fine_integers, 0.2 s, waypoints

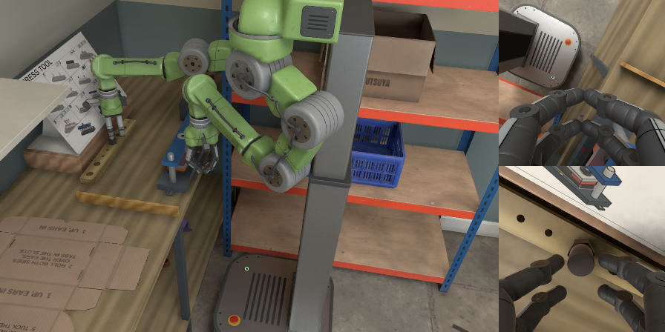R 641 -139 70, -1 0 -100, 50 -86 0, 33, tips 18 -25 146, 18 25 147, -18 24 147, -18 -25 146. L 252 97 162, 0 0 -100, 91 41 0, 0, tips 18 8 145, 18 -5 146, -18 -6 146, -18 7 146. Base. Camera -55 1106 985, 13 -78 -62, -98 -19 3
64078,-13910,6984,-30326,-8164,83,3346,1835,-2475,14648,1842,2471,14664,-1842,2443,14656,-1842,-2469,14644,25230,9748,16223,17017,26394,23,0,1838,828,14527,1842,-485,14626,-1842,-641,14588,-1842,650,14565,0,0,0

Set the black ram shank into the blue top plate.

63976,-13967,6399,-30317,-8232,-16,1864,1835,-1654,14650,1842,1688,14664,-1842,1660,14657,-1842,-1681,14645,25161,9737,16242,17043,26450,44,0,1837,644,14458,1842,-82,14426,-1842,-235,14448,-1842,294,14447,-14,-12,-4
